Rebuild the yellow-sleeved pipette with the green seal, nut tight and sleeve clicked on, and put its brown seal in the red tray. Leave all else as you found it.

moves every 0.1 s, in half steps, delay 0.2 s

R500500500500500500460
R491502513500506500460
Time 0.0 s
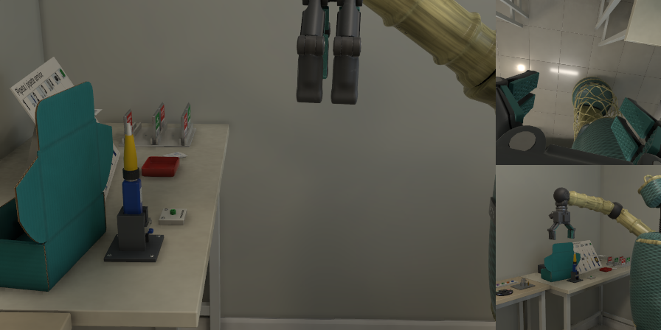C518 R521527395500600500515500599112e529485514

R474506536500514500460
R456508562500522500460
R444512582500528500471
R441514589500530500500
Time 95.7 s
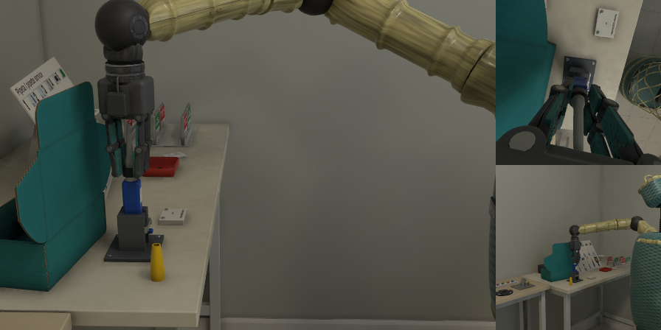C518 R451579498501600500597499474024e535507582

R500500500500566500500
R498500499502538501500
R498500499502514501514
R500500500
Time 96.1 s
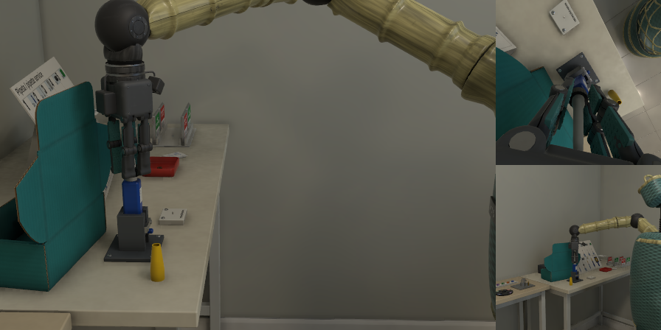C518 R451579498500600500561499421024e537502580

hold
hold
R501498498500498500500
R500500500500482500500
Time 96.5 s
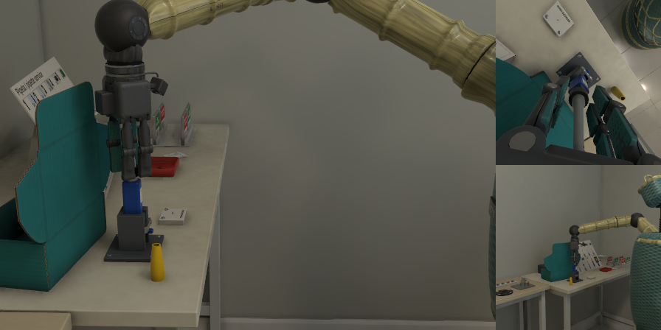C518 R450579498500600500556500417039e537502580

R500500500500460500500
R500500500500432500500
R500500500500408500500
R498500499500394500500
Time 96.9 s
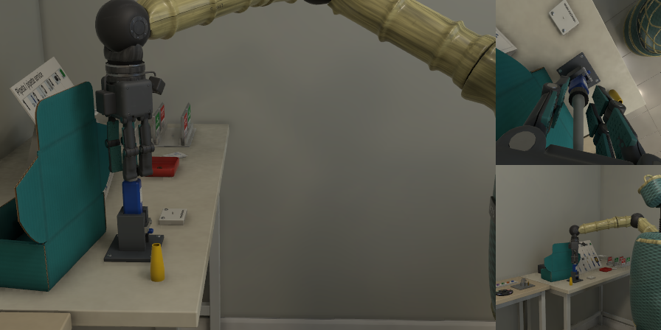C518 R450579498500600500567500426039e537503580

R501500498500392500500
R501500498500392500500
R501500498501394498500
R501500498501394498500
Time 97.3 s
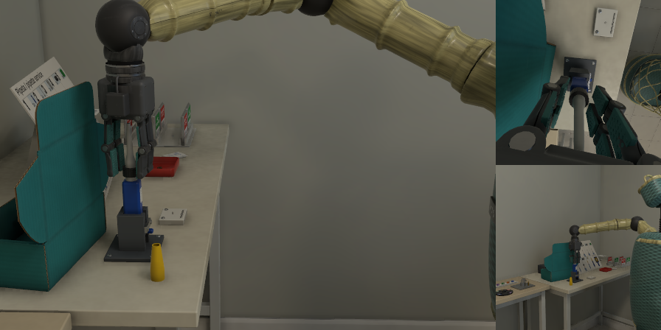C518 R450579498500600500600500491039e535509583

R500500497500392500500
R501500498500392500500
R501500498500394500500
R501502498500394500500
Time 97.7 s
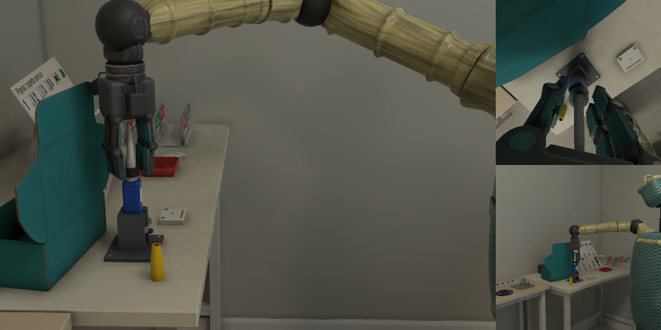C518 R451579497500600500576500565039e534515585

R501500498500396500500
R501500498500398500500
R500500500502400501500e493526505
R500500500502410501500
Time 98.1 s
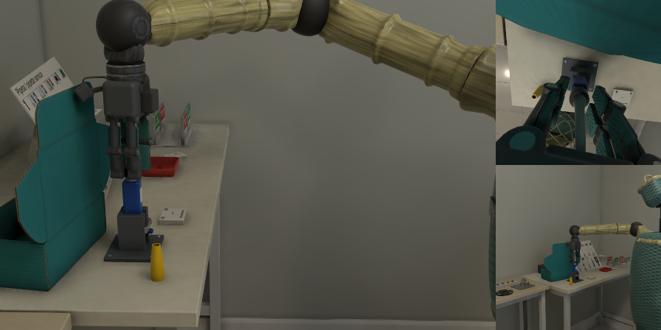C518 R451579497500600500507500600039e533520586

R500500500501430498500
R500498500501456498500
R500498497500482500500
hold
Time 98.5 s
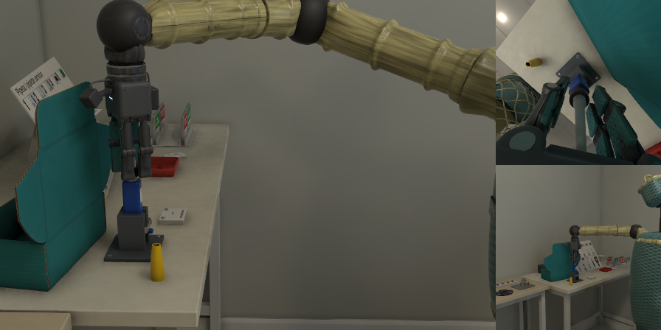C518 R451579498500600500445500584039e532524587

hold
R500500500500500500461
hold
hold
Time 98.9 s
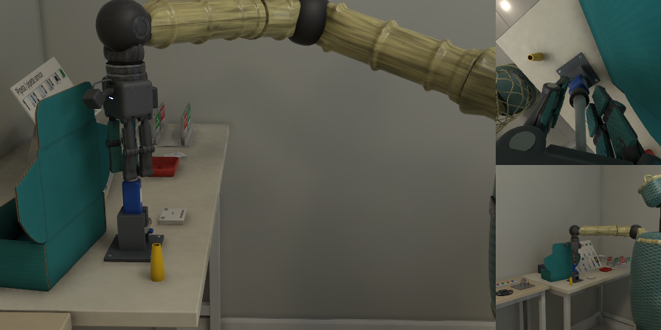C518 R451579497500600500438500579039e531524587

hold
hold
hold
hold
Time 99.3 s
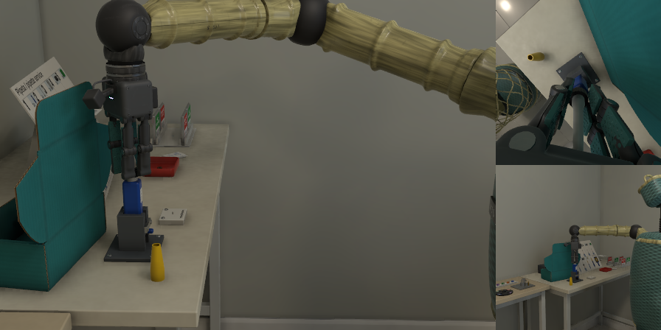C518 R451579497500600500438500579024e531524587

R501500498500524500500
R501500498500548500500
R500500500500572500500
R500500500500592500500
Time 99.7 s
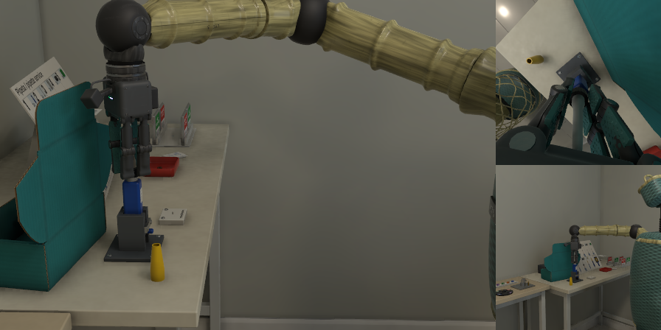C518 R451579497500600500448500586024e532524587

R500500500500600500500
R501500498500602500500
R501500498500604500500
R500500500500606500500e504484495
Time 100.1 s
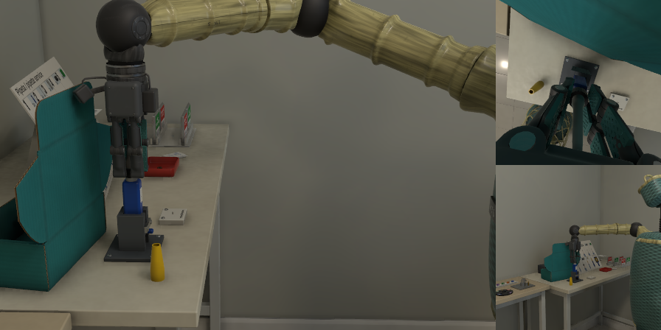C518 R451579497500600500513500599024e532520586

R500500500500608500500
R500500500500608500500
R500500500500606500500
R500500500500608500500
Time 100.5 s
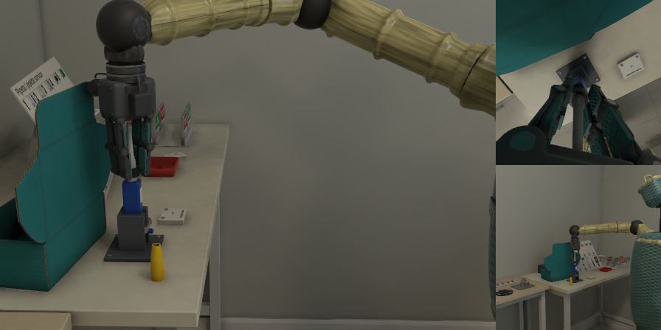C518 R451579497500600500580500560024e533515585

R500500500500608500500
R500500500500606500500
R500500500500606500500
R500500500499606502500
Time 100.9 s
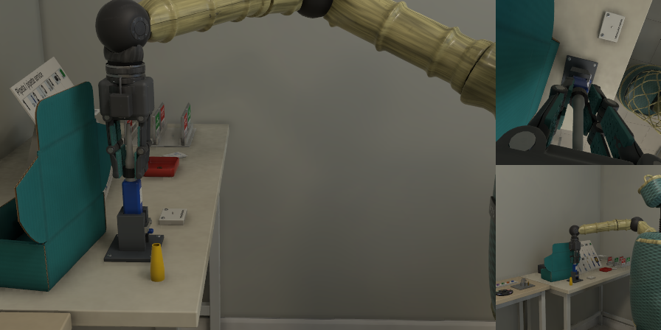C518 R451579498500600500599500484024e535509583

R500500500499590502500
R500500500500566500500
R498500499500538500500
R498500499500514500514
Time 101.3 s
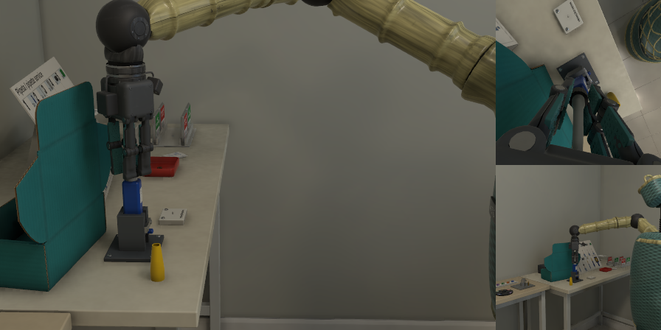C518 R451579498500600500565500424024e536503581

hold
R500500500
hold
hold
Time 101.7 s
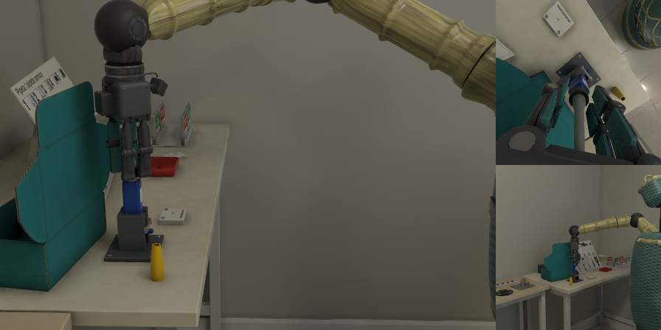C518 R450579498500600500556500417039e536502579

R500500500500482500500
R500500500500460500500
R500500500500432500500
R501500498500408500500
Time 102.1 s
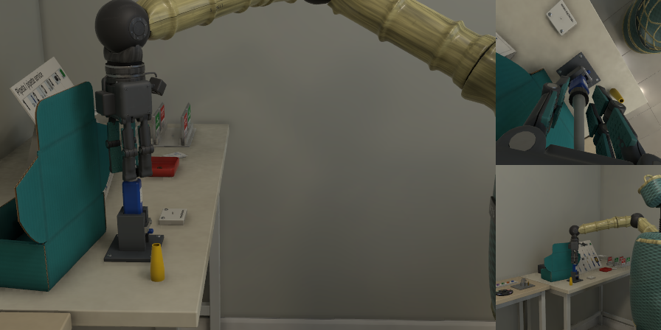C518 R450579498500600500563500423038e537502580

R500500497500396500500
R501500498500392500500
R500500500500392500500
R500500500500394500500
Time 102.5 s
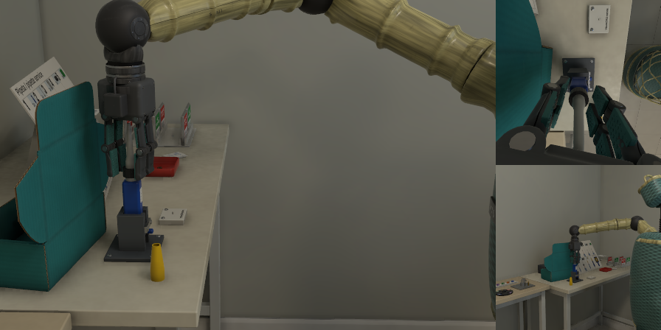C518 R450579498500600500598500480038e535508582

R501500498501394498500
R501500498501392498500
R501500498500392500500
R501500498500392500500
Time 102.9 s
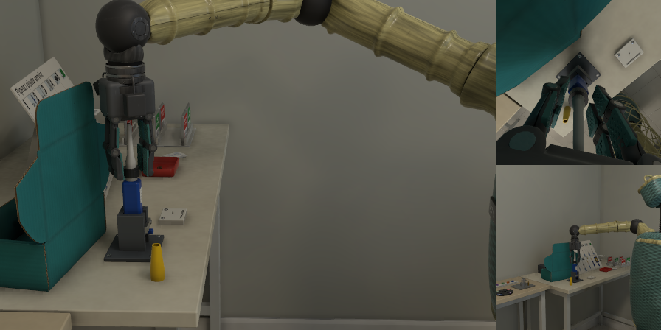C518 R451579498500600500582500557038e534513585

R501500498500396500500e492530506
R500500497500396500500
R501502498500398500500
R501500498502398501500
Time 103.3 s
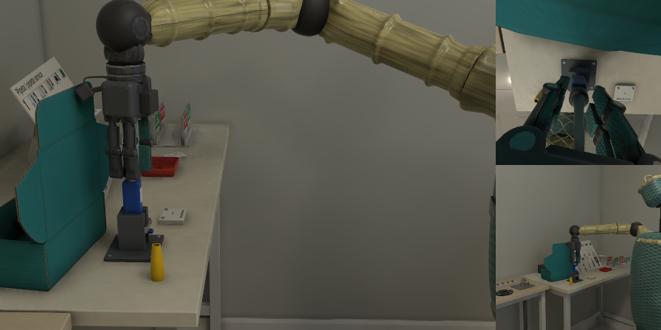C518 R451579497500600500517500599038e533519586

R501498498500410500500
R500500500501432498500
R500500500500456500500
hold
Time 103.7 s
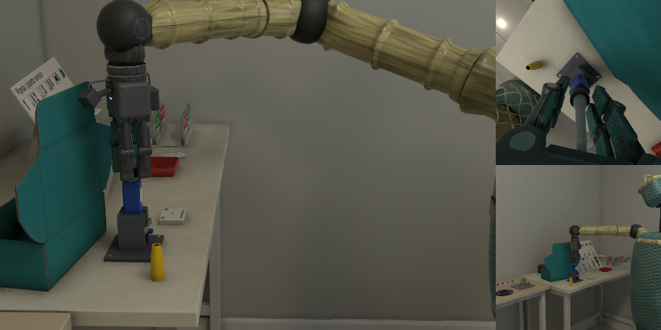C518 R451579497500600500450500586038e532523587

hold
R500500500500500500462
hold
hold
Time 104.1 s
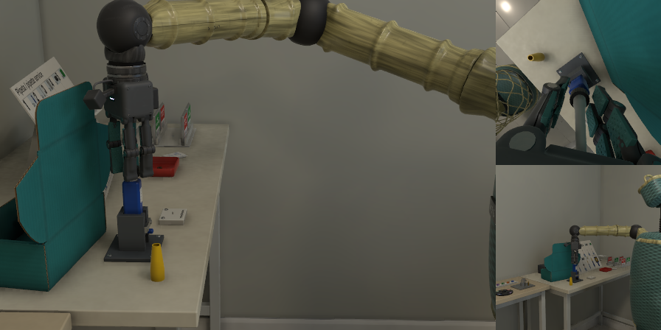C518 R451579497500600500439500579038e532524587

hold
hold
hold
R500500500501522498500
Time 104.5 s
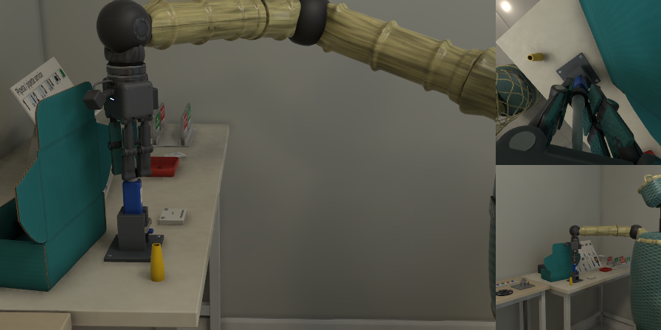C518 R451579497500600499439500579024e532524587

R500500500501548498500
R501500498502574501500
R501500498502592501500e503486497
R500500500500600500500
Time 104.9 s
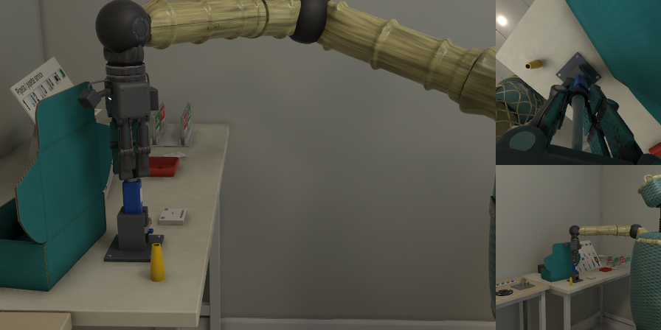C518 R451579497500600500459500591024e532523587

R500500500500602500500
R500500500500604500500
R500500500500606500500
R500500500500606500500
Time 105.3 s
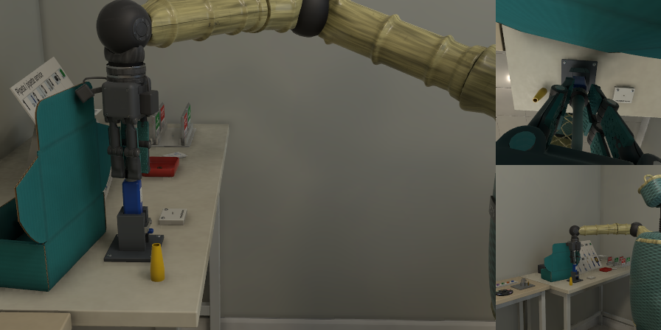C518 R451580497499600500532500595024e533520586

R500500500500606500500
R500500500500608500500
R500500500500606500500
R500500500500606500500
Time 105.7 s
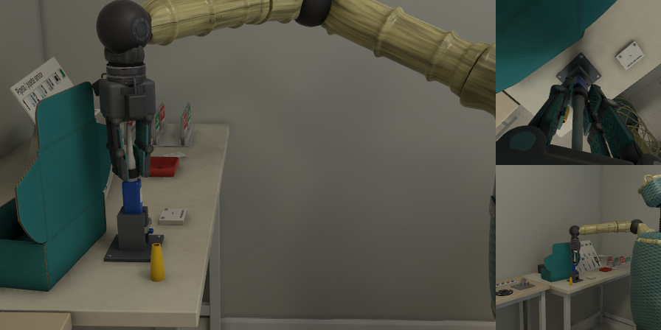C518 R451580497499600500590500543024e534514585

R500500500500608500500
R500500500500608500500
R500500500500606500500
R500500500500588500500e505482491
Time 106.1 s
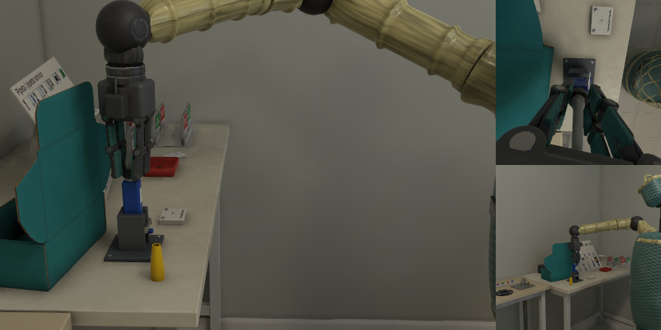C518 R450580498500600501594500465024e535508582

R500500500499566502500
R500500500499540502500
R498500499500514500514
hold
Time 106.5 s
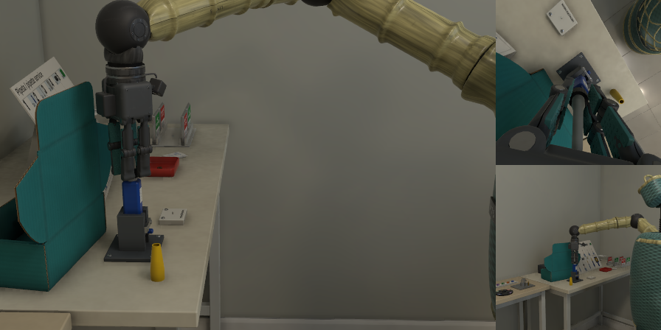C518 R451580498500600500558500419024e536503580

hold
R502498501
hold
R501500498500482500500
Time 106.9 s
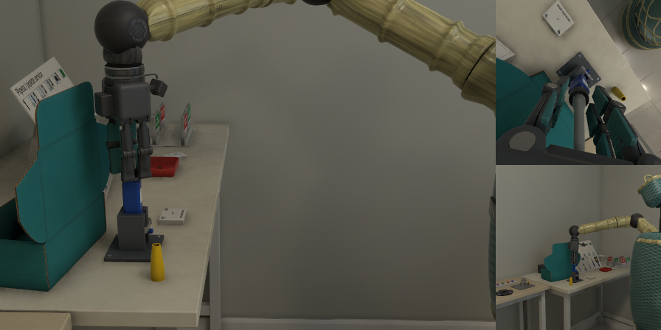C518 R450580498500600500556500417038e536503580

R501500498500458500500
R500500500500430500500
R498498499500408500500
R498500499500396500500
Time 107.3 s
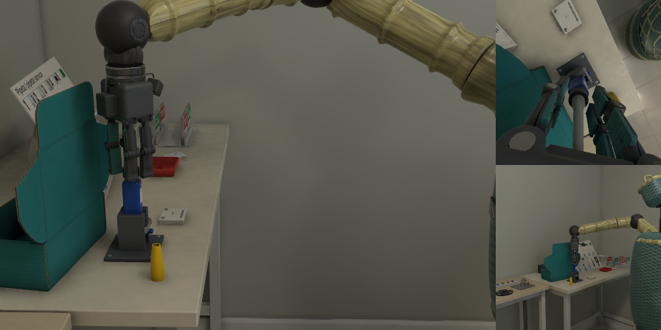C518 R451580498500600500572500431038e536504581

R500502500501394498500
R501500498501394498500
R501500498500392500500
R501498498500392500500
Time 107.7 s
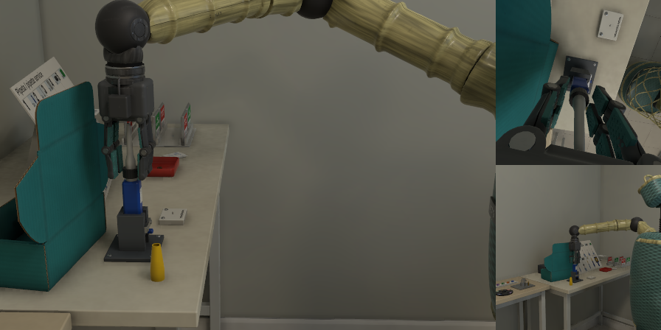C518 R450580498500600501600500500038e535510583

R503500500501394498500
R501500498501392498500
R500500497500392500500
R501502498500394500500
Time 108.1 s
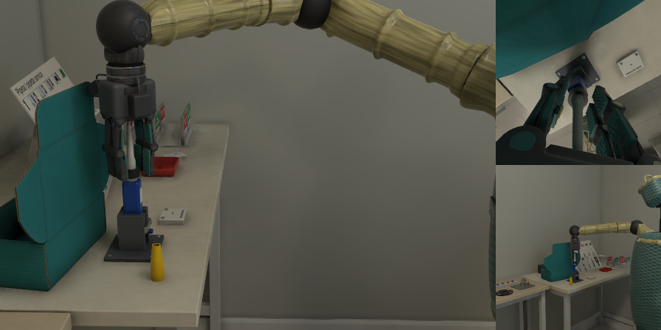C518 R451580498500600500569500572038e533515585

R501500498501398498500
R501500498501398498500e493528505
R500500497500398500500
R500500500500412500500
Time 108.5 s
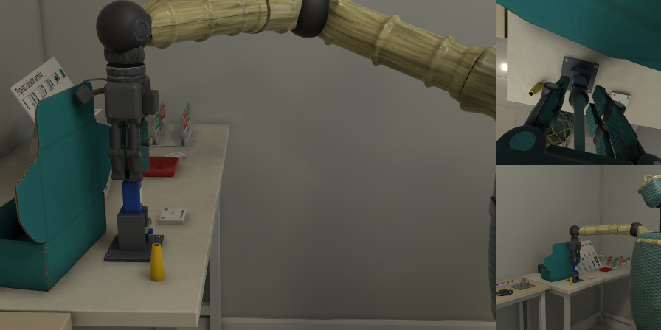C518 R451580497500600500498500600038e532520586

R500500500501432498500
R501498498500456500500
hold
R500500500500496500500
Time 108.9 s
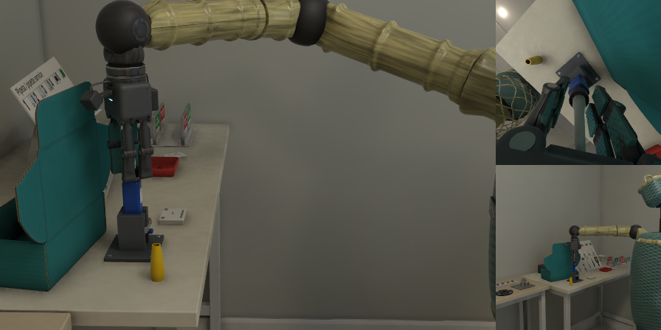C518 R451580497500600500442500581038e531524587

R500500500500500500462
hold
hold
hold
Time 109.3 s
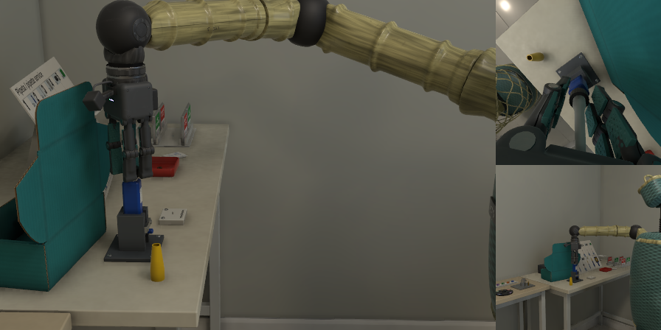C518 R451580497500600500438500579029e531525587

hold
hold
R500500500500522500500
R500500500500548500500
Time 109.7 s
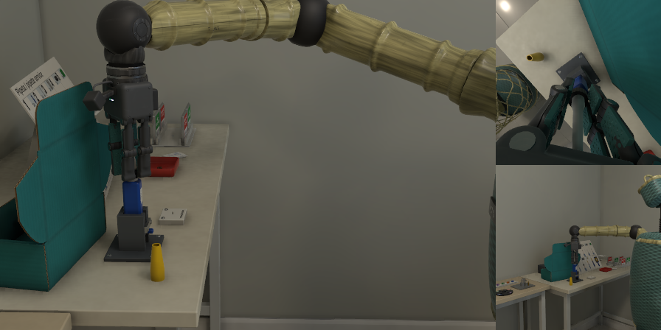C518 R451580497500600500439500579024e531525587

R501500498500574500500
R501500498500592500500
R501500498500598500500
R500500500500600500500
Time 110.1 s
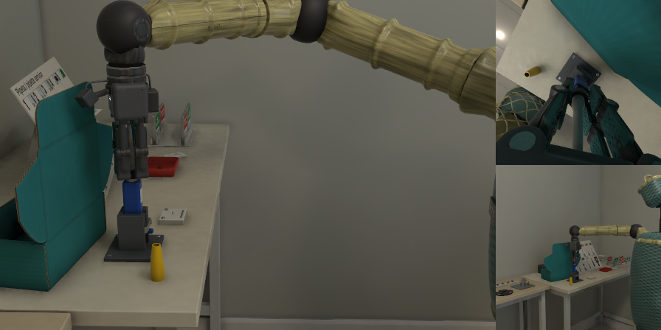C518 R451580497499600500476500597024e532523587

R500500500500604500500e502484494
R500500500498606499500
R500500500498606499500
R500500500500608500500
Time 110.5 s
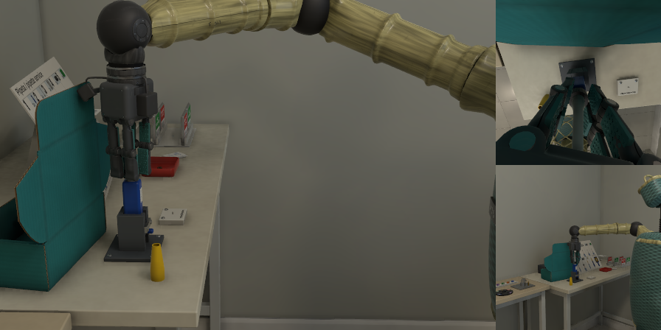C518 R451580497499600500550500587024e533519586

R500500500500608500500
R498500499500608500500
R500500500500608500500
R500500500500608500500
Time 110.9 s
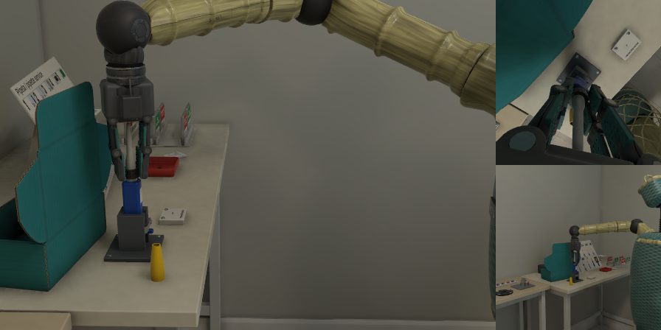C518 R451580498500600500597500524024e534513584

R500500500500608500500
R500500500500604500500
R498500499500588500500
R498500499499568502500
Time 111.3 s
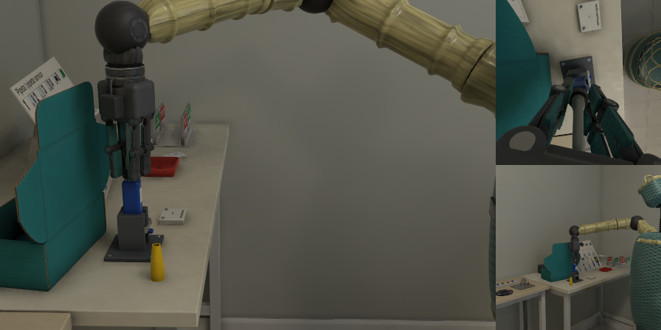C518 R450580498500600500585500447024e535507582

R500500500499538502500
R500500500499514502514
hold
hold
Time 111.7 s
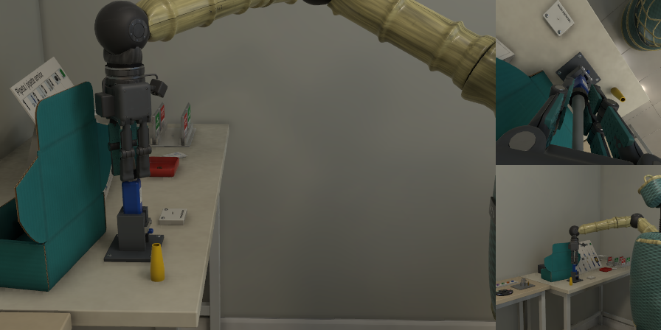C518 R450580498500600500556500417024e536503580

hold
R501500498500498500500
R501500498500482500500
R500500500500460500500
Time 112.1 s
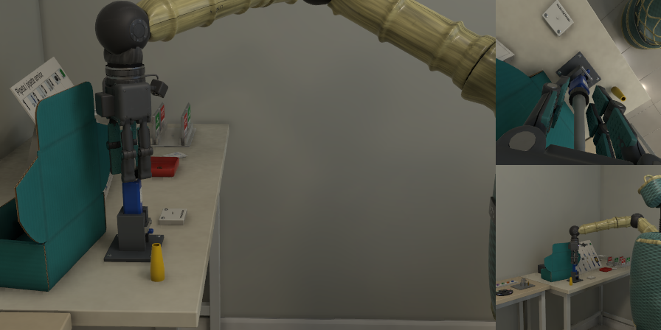C518 R450580498500600500556500417039e536503580

R500500500501432498500
R500500500501406498500
R500500497500396500500
R500500500500394500500
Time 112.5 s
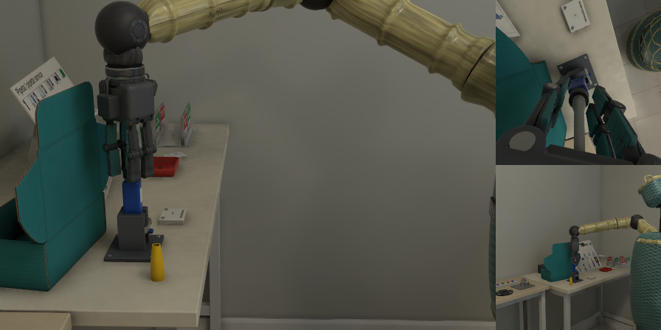C518 R450580498500600500583500444038e536505581

R500498500500392500500
R501500498500392500500e492532512
R501500498500392500500
R501500498500394500500
